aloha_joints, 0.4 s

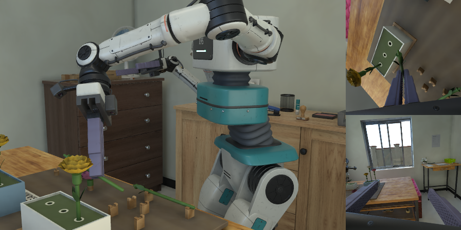R joints -28 22 65 133 -66 70 -33, 349 -361 1073, 84 53 -7, 51 -83 -23, 128. L joints 107 50 -122 88 -106 90 25, 513 462 910, 2 54 -84, -22 -82 -53, 5. Torso joints 340. Camera 529 1155 1139, -24 -96 -17, -97 24 0
[1.862, 0.865, -2.121, 1.539, -1.842, 1.577, 0.439, 0.04, -0.495, 0.381, 1.137, 2.323, -1.154, 1.218, -0.569, 1.00, 0.340]

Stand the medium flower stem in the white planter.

[1.867, 0.873, -2.069, 1.601, -1.964, 1.565, 0.942, 0.00, -0.496, 0.380, 1.137, 2.324, -1.154, 1.218, -0.570, 1.00, 0.340]
